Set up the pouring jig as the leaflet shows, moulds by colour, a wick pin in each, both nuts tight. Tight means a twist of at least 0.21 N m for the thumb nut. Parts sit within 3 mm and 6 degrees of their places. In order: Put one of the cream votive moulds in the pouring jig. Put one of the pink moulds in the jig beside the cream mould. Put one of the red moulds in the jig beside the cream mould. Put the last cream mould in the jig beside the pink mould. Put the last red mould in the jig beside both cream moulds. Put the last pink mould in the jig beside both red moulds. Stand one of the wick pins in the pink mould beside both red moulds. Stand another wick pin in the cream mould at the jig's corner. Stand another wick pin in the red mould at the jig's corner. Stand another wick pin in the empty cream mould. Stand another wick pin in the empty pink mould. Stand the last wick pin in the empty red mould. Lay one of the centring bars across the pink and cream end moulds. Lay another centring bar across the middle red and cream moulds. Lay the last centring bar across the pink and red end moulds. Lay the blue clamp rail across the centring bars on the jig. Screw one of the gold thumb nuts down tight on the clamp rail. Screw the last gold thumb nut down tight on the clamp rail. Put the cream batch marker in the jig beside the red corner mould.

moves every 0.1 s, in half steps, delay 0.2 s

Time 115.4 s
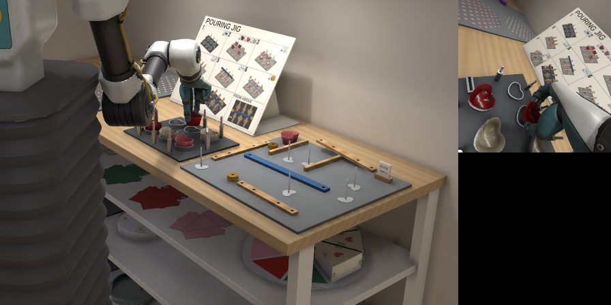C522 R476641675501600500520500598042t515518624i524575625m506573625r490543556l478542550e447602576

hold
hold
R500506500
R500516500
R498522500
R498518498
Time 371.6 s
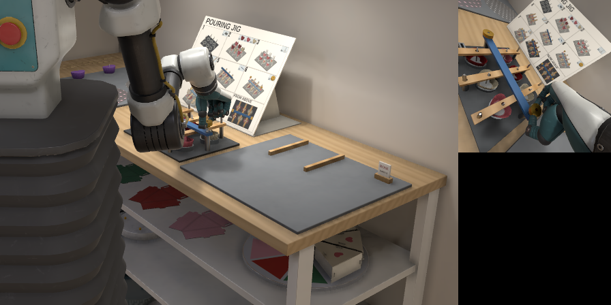C522 R489640643500600500537500593011t517528607i518564608m506544563r490542556l478541551e466603543

R498508498
R498506500
R498504498
R498496500
hold
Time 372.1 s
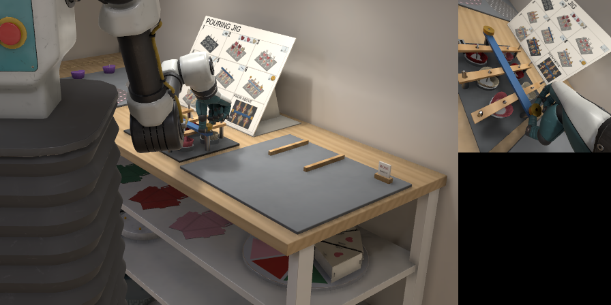C522 R489642643500600500537500593011t517528607i518564608m506544563r490542556l478541551e466603542

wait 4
Ri501494498r500501499
R496498497t500502499i500497499r500501500
R480498487t500499500i500501500r500499500
R467498477t500497501i500502500r500499500
R476500482t500495500i500502499
R499500492
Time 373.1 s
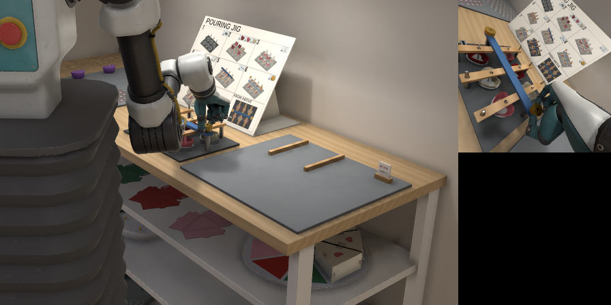C522 R487642643500600500537500593014t517528606i517569609m506544563r490542556l478541551e465603542

R519498493i500496498
R526498488i500495498
R524498477
R517498478i501493498
R519498511i501493497
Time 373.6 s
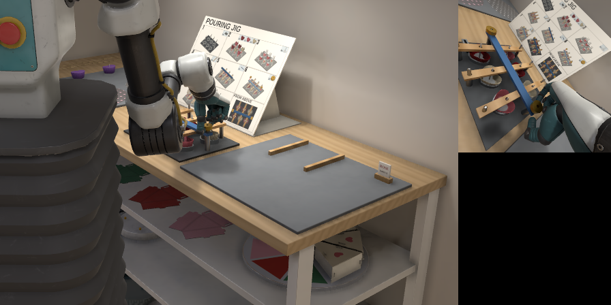C522 R489642641500600500536500593020t517523606i517573609m506544563r490542556l478541551e466604540

R519498547i501493497
R506496541t500501500i500498499m500500501r500500501l500500501
R486496512i500502501m500499505r500499502l501498503
R474496500i499504502m500499506
R469496508r500499502
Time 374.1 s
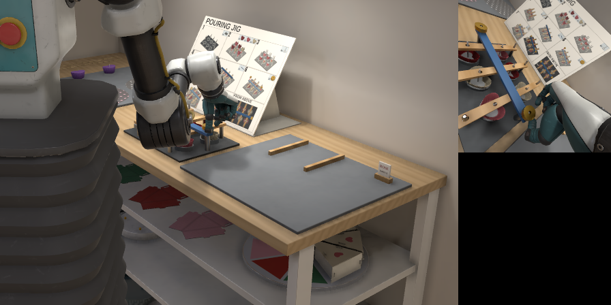C522 R493642645500600499537501593017t515523607i518566606m506544564r490542557l478541551e469601545

R471496520t504501500r500500502l500500502
R476496523t505502499r500500502
R477496493r500500502
R478498456500500498500t502504498l500500501
R492500456t500502499m500500501r500500502l500500501
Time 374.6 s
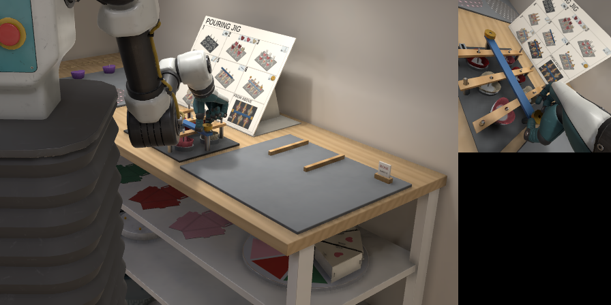C522 R487642647500600500536500593019t518523607i517569608m506543569r490541560l479540555e464602546

R510496483t499500500m500500503l500500502
R525496494r500500502
R528498488i500497499r500500502
R522498477t499499500l501500501
R513498478i500495498
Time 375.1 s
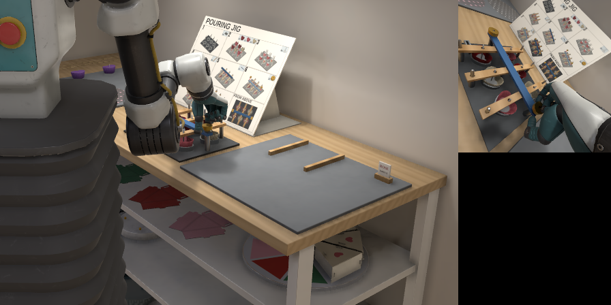C522 R488642642500600500536499593018t518525606i517573609m506543572r490541563l478540557e464604540

R518498513
R521498548i501494498
R506496541
R486496512i500501500m500500501r500500501l500500501
R474496500i499502501
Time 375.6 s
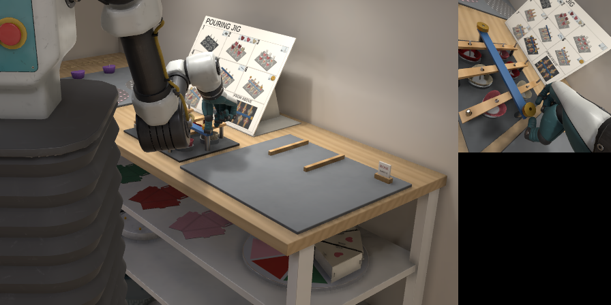C522 R493642645500600500536500593017t516523606i517568607m506543572r490541564l479540558e469602543

R469496508t503502500
R471496518t505502500i500501501
R476496523
R475496492t505504499
R478498456t502504498
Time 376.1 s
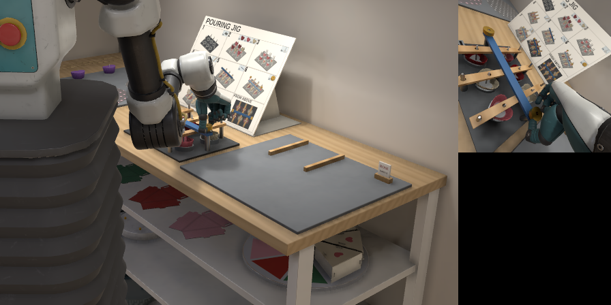C522 R488642646500600500536500593020t516522608i517569608m506543573r490541565l479540558e465602545

R492500456t500502499
R510496483t498500500m500500501r500500501l500499501
R523496495t498499500
R528498490i499497499
R523498479t499499500
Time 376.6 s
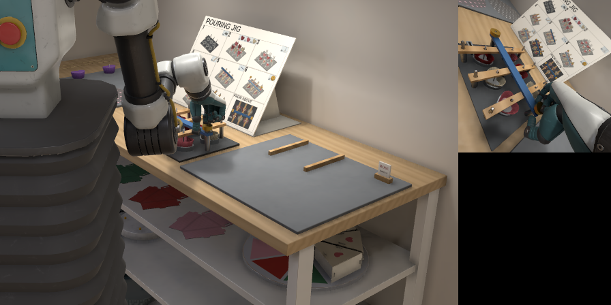C522 R486642642500600501536499593017t518526606i517572609m506543573r490541565l479539559e463604540

R516498476i500495498
R517498510
R519498547i501494498
R506496543i500498499
R488496512i500501501
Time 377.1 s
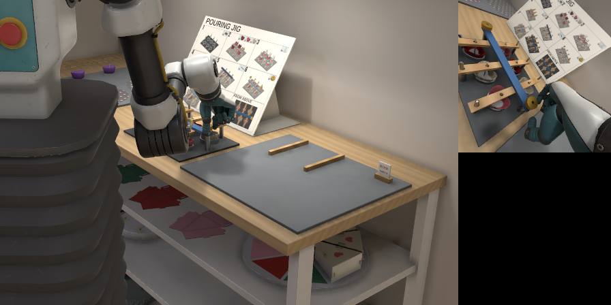C522 R492643642500600500536500593017t517524606i517568607m506543574r490541566l479539559e468604539

R474496500
R469496508t503501500
R471496520t505501500i500501500
R476496523
R475496492t505504498
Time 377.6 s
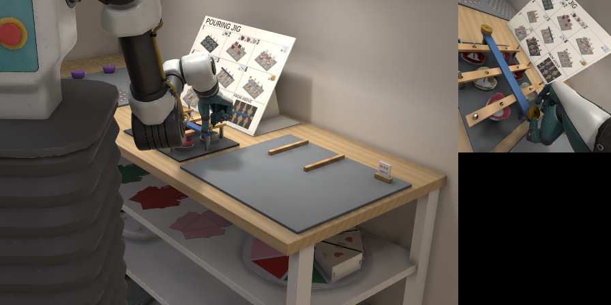C522 R490643645501600500536500593019t513523607i517569608m506543574r490541566l479539559e466602544

R478498456
R492500456t500502499
R510496483t499500500
R525498496t498499501
R528498490t498499500i499497499
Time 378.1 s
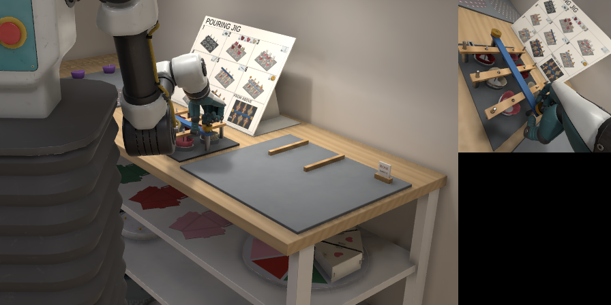C522 R485643642500600501536499593017t519525606i517571608m506543574r490541566l479539559e462604540

R523498479t499499500i499496499
R516498476
R519498511i500495499
R519498547i500495499
R506496543
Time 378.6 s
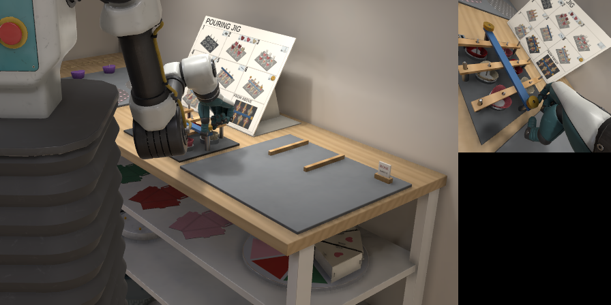C522 R491643639501600500536500593018t517524606i517571608m506543574r490541566l479539559e467604538

R486496512i500501500
R474496500
R469496508t503502500
R471496520t504502500
R480496525t505503499
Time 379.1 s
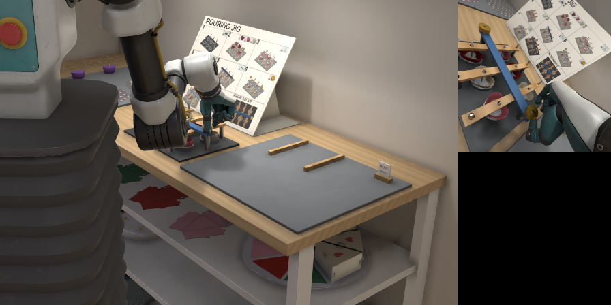C522 R491643645501600500536500593018t514523607i517569608m506543574r490541566l479539559e467602544

R495498505t505504498
R509498479t502505498
R510498473t500505498
Rt498503499
R501496492t497502499
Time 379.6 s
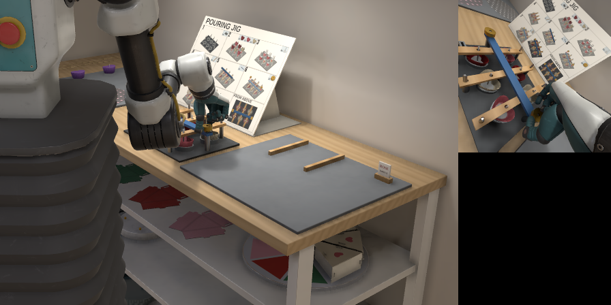C522 R488643645500600500536500593017t521524606i517569608m506543574r490541566l479539559e465602544

Rt496501499
hold
Rt498500500
hold
hold
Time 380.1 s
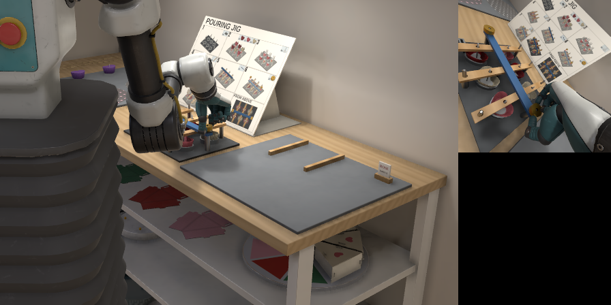C522 R489643643501600500536500593015t517526605i517569608m506543574r490541566l479539559e465603542

Rt500499500
Rt500499501
R498496498t500499501
hold
hold
Rt501499500
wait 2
R480496485
R465496475500500502500
R478498483
R505500495
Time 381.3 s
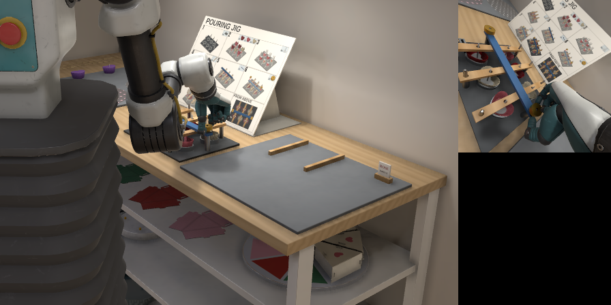C522 R488643643501600500536500593017t517524606i517569608m506543574r490541566l479539559e465603541

R523498495i501494499
R528498488i500494499
R524500477i500494498
R516500476i500493498
R517498510i501492498
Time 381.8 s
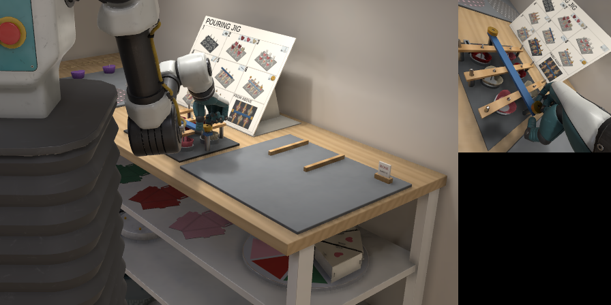C522 R487642641499600500536500593020t517524606i517573609m506543574r490541566l479539559e466604540

R519498547i501492498
R506496543i500496499
R488498512i500502500
R474496500t501502500i500504501
R471496508t502502500i499504501
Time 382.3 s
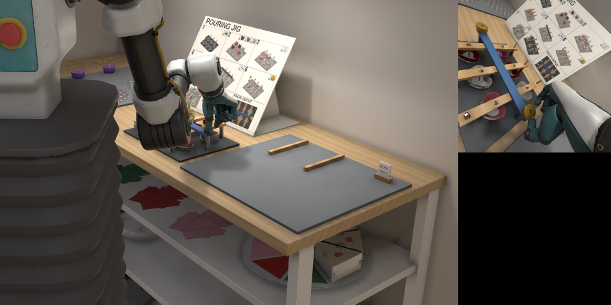C522 R493643645499600499536501593017t516522607i518565607m506543574r490541566l479539559e469602544

R473496520t503502500
R478496523t504502499
R477496491t503503498
R478498454t501504498
R492500456t500502499
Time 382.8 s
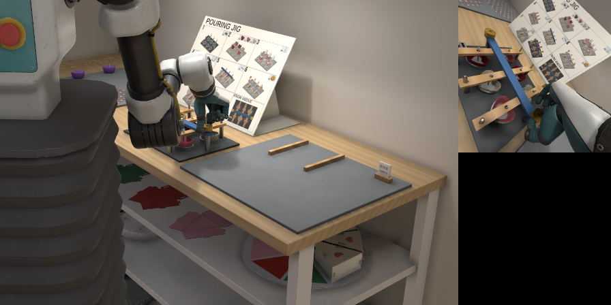C522 R487643646499600500536500593019t518522608i517570608m506543574r490541566l479539559e464602546

R510496483t499500500
R525496494
R528498488i500496499
R524498477t499499500
R516498476i501494498
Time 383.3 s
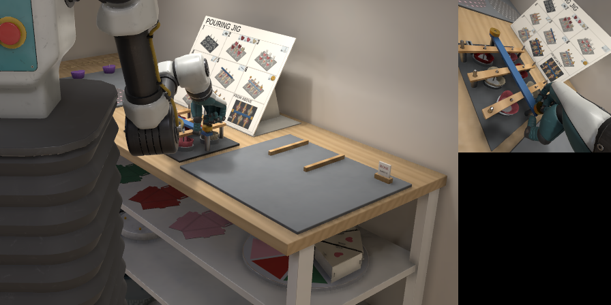C522 R487643642499600500536500593018t518525606i517573609m506543574r490541566l479539559e464604540

R517498510
R519498547i501493498
R508496544i500497499
R488496514i499501500
R474496500i499503501
